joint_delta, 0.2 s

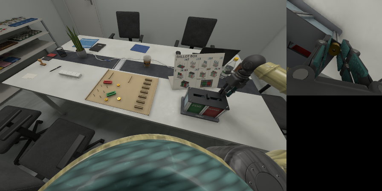R joints 102 108 80 118 -93 -93 -158, 423 -681 171, 0 0 -100, -21 -98 0, 25. Torso joints 617. Base. Head -15 51. Camera 124 -25 710, 61 -16 -78, -26 -97 0

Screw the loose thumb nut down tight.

R499500500502496499512475 B500500500 E500500
